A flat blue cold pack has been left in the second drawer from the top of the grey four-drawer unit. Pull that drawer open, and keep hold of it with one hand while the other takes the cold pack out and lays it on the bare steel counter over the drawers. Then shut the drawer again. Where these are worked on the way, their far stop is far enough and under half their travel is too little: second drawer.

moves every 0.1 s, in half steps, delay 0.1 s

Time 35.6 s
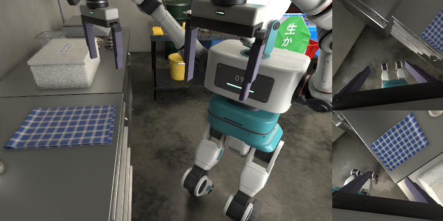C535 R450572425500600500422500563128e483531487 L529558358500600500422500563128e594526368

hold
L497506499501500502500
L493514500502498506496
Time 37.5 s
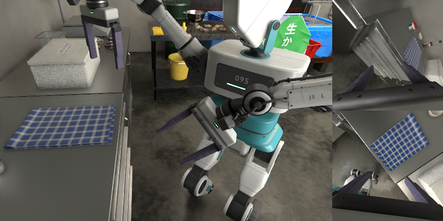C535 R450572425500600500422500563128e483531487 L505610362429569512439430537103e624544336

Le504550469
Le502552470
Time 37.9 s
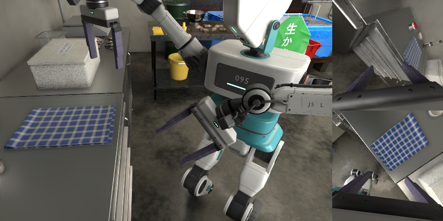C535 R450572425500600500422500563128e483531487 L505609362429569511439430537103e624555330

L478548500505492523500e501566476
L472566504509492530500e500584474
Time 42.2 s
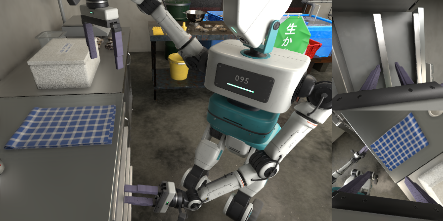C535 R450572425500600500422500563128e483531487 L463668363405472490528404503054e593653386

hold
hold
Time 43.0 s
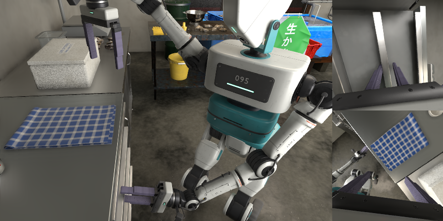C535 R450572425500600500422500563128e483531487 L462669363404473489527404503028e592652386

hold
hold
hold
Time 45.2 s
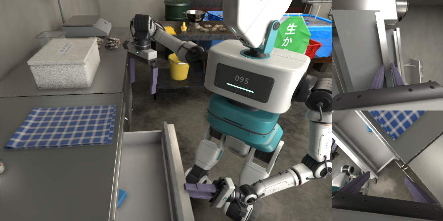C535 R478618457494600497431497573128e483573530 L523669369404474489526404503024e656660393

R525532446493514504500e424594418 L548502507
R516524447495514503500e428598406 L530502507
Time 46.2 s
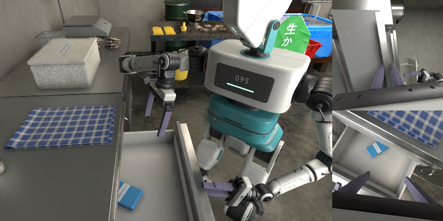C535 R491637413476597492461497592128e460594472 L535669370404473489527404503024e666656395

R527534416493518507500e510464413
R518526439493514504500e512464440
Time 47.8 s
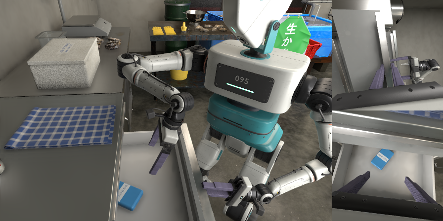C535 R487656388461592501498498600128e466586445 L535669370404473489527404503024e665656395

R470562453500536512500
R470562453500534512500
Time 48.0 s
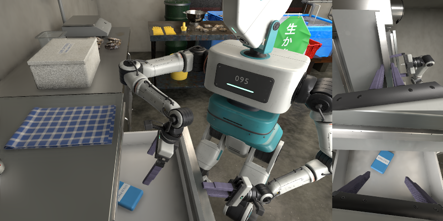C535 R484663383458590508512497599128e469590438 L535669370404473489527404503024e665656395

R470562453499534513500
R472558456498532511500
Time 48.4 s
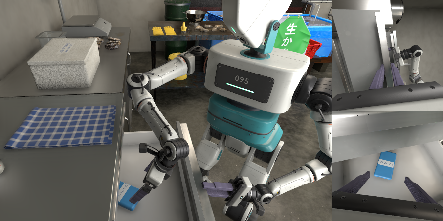C535 R477676374454587519536499593128e478599427 L535669370404473489527404503024e665656395

R489522483499512506500
R495508492
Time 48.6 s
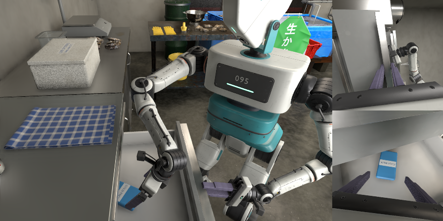C535 R476678372453586522541499591128e481599424 L535669370404472489527404503024e665656395

R500504500
hold
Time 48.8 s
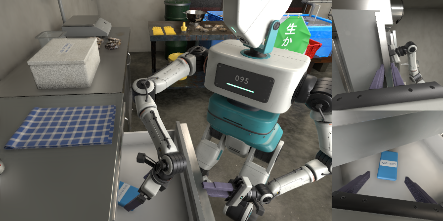C535 R476679372453585522542500591128e481600424 L535669370404472489527404503024e665656395

hold
R491506504502500503500
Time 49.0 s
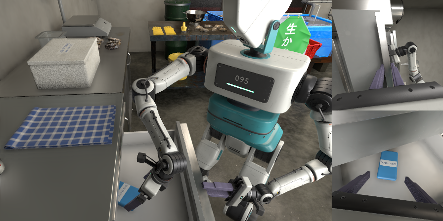C535 R476679372453585521541500591128e481600424 L535669370404472489527404503024e665656395

R479516509503500508500
R468528516506500513500
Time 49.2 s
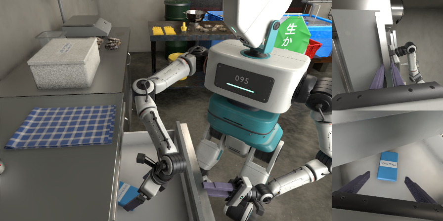C535 R474681373450584523541500591128e481601424 L535669370404472489527404503024e665656395

R458534520508498516500
R461536518506498513500
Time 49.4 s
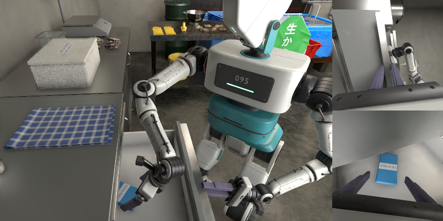C535 R469684375445580525541499591128e482603424 L535669370404472489527404503024e665656395

R468532513503500508500
R476526511502500506500
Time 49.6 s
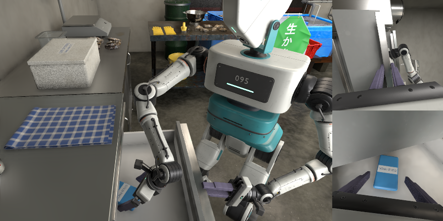C535 R465688377443578526541500591128e482605424 L535669370404472489527404503024e665656395

R484520508
R492510503
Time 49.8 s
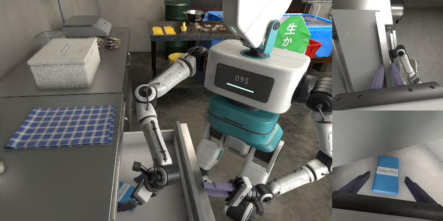C535 R464690377442577526541500591128e483607424 L535669370404472489527404503024e665656395

hold
hold
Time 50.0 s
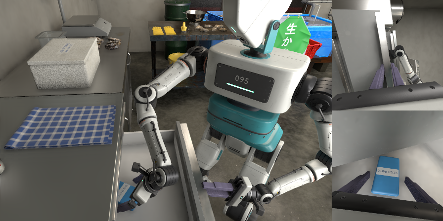C535 R463691378442577526541500591128e482607425 L535669370404472489527404503024e665656395

R501500502500500500495
hold
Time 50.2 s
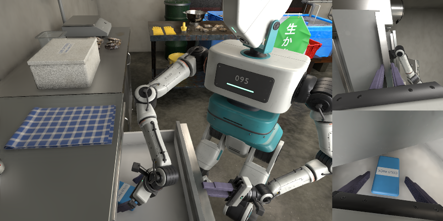C535 R463691378442577526541500591128e482607425 L535669370404472489527404503024e665656395

hold
hold
hold
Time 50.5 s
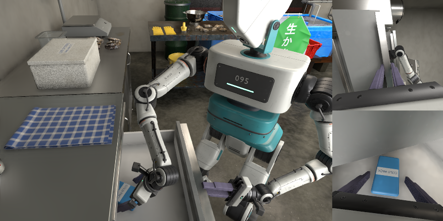C535 R463691378442577526541500591123e482607425 L535669370404472489527404503024e665656395

R500498500500500500495
hold
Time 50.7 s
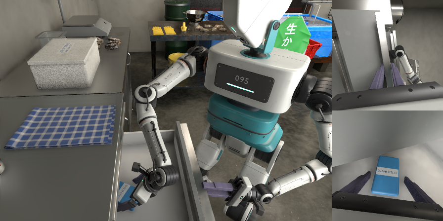C535 R463691378442577526541500591118e482607425 L535669370404472489527404503024e665656395

R502500499500500500495
R502500499
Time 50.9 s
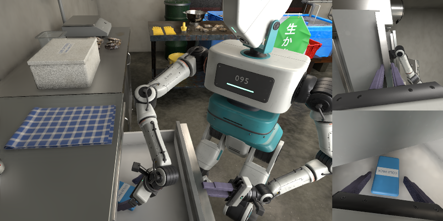C535 R463691378442577526541500591113e482607425 L535669370404472489527404503024e665656395

R500500500500500500495
hold
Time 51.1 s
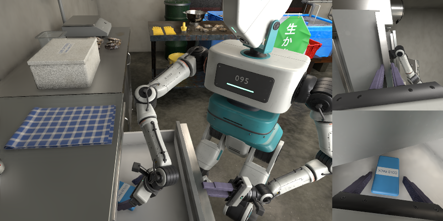C535 R463691378442577526541500591108e482607425 L535669370404472489527404503024e665656395

R500500500500500500495
hold
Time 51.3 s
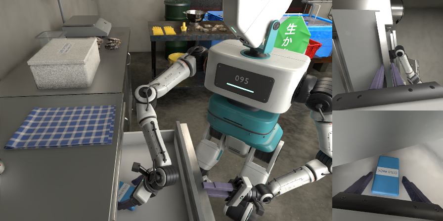C535 R463691378442577526541500591103e482607425 L535669370404472489527404503024e665656395

R500500500500500500495
hold
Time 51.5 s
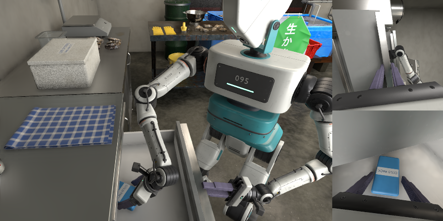C535 R463691378442577527541500591098e483607425 L535669370404472489527404503024e665656395

R500500500500500500495
hold
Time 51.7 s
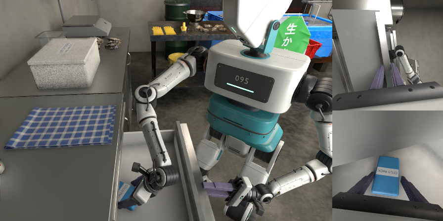C535 R463691378442577526541500591093e483607425 L535669370404472489527404503024e665656395

R500500500500500500495
hold
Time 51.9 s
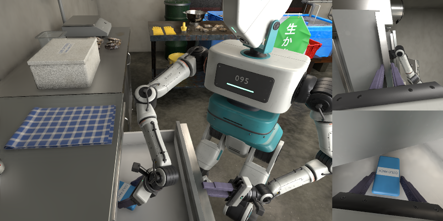C535 R463691378442577527541500591090e483607425 L535669370404472489527404503024e665656395

R500498500500500500495
hold
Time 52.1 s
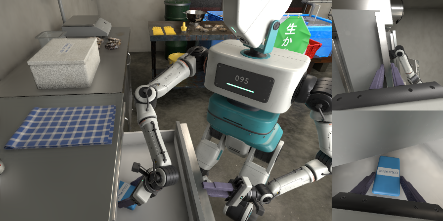C535 R463691378442577527541500591090e483607425 L535669370404472489527404503024e665656395

hold
hold
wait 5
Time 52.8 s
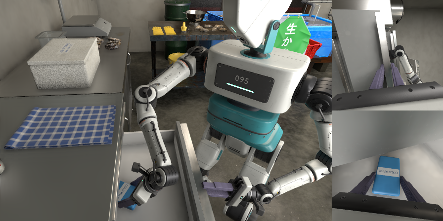C535 R463691378442577526541500591090e482607425 L535669370404472489527404503024e665656395

R506488501
R511476502
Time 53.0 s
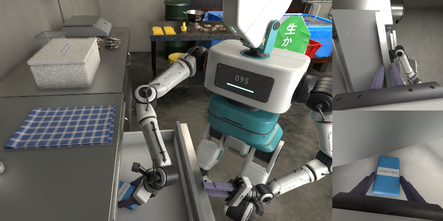C535 R464690378442577526541499591090e482607425 L535669370404472489527404503024e665656395

R522462500e494476499
R537454498499498498500e495472496
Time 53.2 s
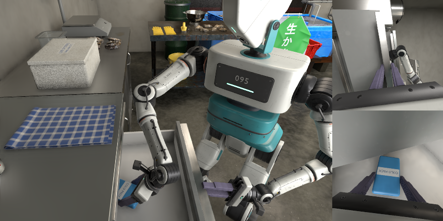C535 R466687378442577526541500591090e481604425 L535669370405472489527404503024e665656395

R561456494497496495500e501474490
R580458491497496492500
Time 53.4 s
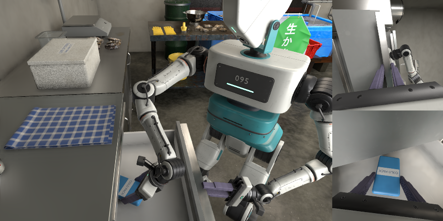C535 R472682377443579524539500592090e481601424 L535669370405472489528404503024e665656395

R592458488497494492500
R591452487497492492500
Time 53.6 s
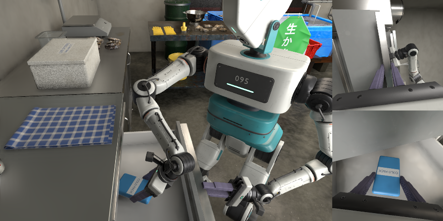C535 R482677376445581522537500593090e483600422 L535669370405472489528404503024e665656395

R574434486498488494500e515458479
R554414484498486497500e514418477
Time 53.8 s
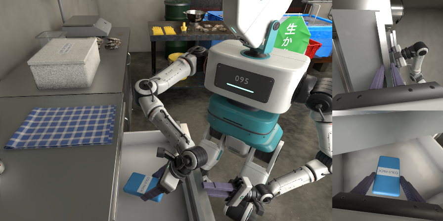C535 R491671374447583518533500594090e484596420 L535669370405472489528404503024e665656395

R532402484500484500500e514392484
R518398484502482503500e521384489
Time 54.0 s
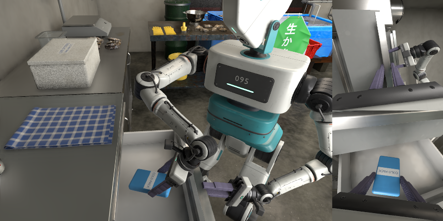C535 R495660372446583515527501596090e485585418 L535669370405472489528404503024e665656395

R514396484502482506500e526392495
R514394484500484504500e528398503
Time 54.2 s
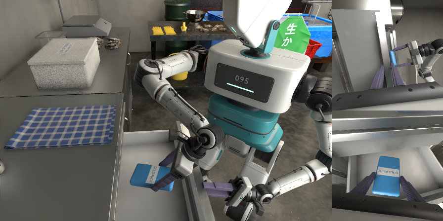C535 R496649370443582511520501598090e488572418 L535669370405472489528404503024e665656395

R514394484500484504500e531400511
R511394484500482504500e531410516
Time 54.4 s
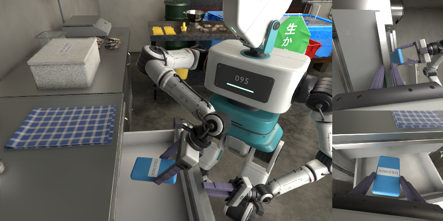C535 R498637368442581508514501599090e491561419 L535669370405472489528404503024e665656395

R505394482502482506500e525428520
R495398482502482506500e523430525
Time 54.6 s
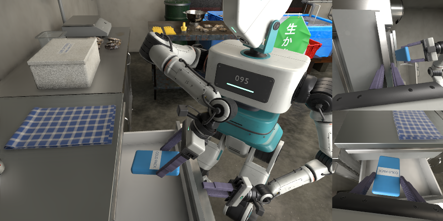C535 R498626366440580504507500600090e494553421 L535669370405472489528404503024e665656395

R467412478500484504500e509442532
R437428476500486504500e487468535
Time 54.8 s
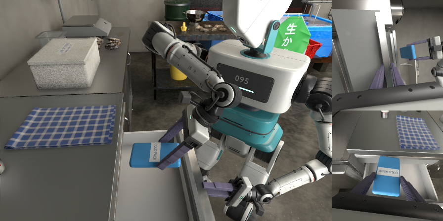C535 R496616364439579500500500600090e495546425 L535669370405472489528404503024e665656395

R412458478500490504500e471492533
R402484480499492506500e465504527
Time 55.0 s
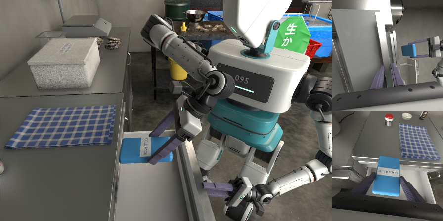C535 R489611362439579498496500600090e494545426 L535669370405472489528404503024e665656395

R397496483e463512524
R397502483499496503500e466516522
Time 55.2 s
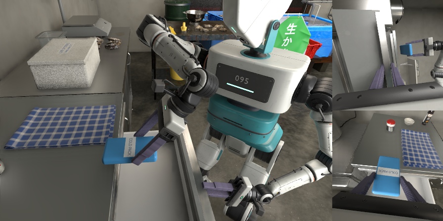C535 R475610360438578496494500600090e488547431 L535669370405472489528404503024e665656395

R397506483499496503500e466526517
R399504484498496504500
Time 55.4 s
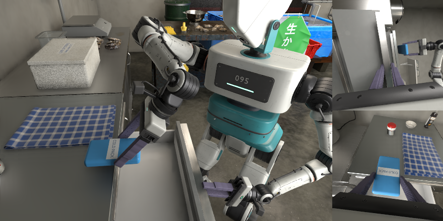C535 R463611358437578495492500600090e484549433 L535669370405472489528404503024e665656395

R405502485499496503500
R416502487499496503500
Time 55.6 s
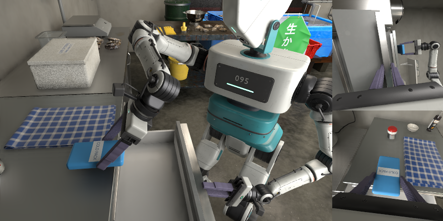C535 R452612357437578494491500600090e481552434 L535669370405472489528404503024e665656395

R441502490
R467500493
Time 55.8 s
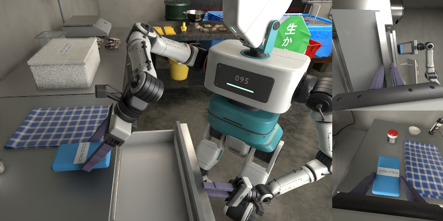C535 R445613356437577493490500599090e480554435 L535669370405472489528404503024e665656395

R486496497499500503500
hold
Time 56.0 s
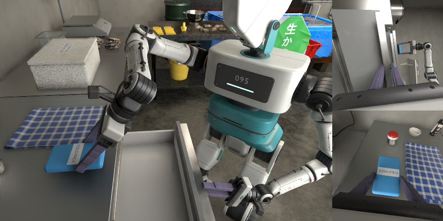C535 R443613355437577493490500599090e480555435 L535669370405472489528404503024e665656395

hold
hold
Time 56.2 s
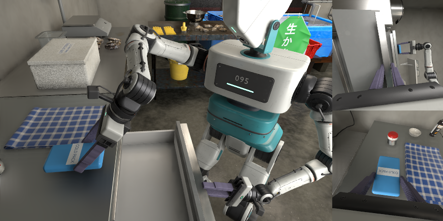C535 R443612355436577493490500599090e480555435 L535669370405472489528404503024e665656395

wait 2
R503498501
hold
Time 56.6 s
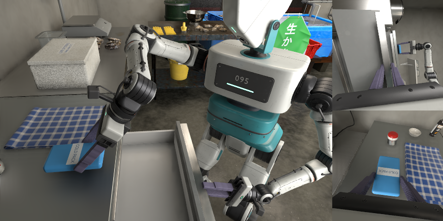C535 R443613355436577493490500599090e480555435 L535669370405472489528404503024e665656395

hold
hold
R500506500
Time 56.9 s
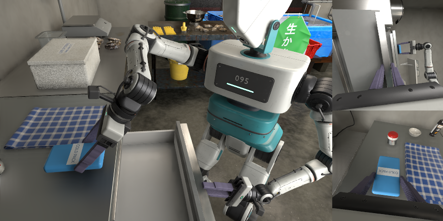C535 R443613355436577493490500599090e480555435 L535669370405472489528404503024e665656395

R500514500
R501524502
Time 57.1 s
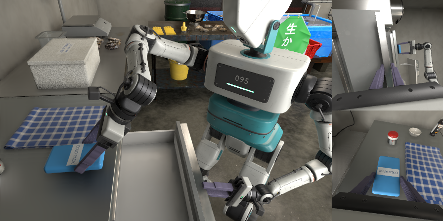C535 R443614355436577493490500599090e479556434 L535669370405472489528404503024e665656395

R501528502
R501526502
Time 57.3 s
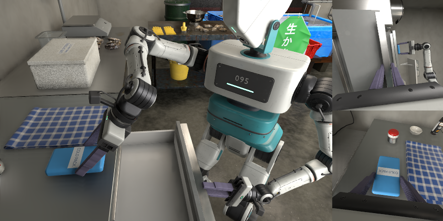C535 R443618355436577493490500599090e479557434 L535669370405472489528404503024e665656395

R500518500500500500538
R500508500
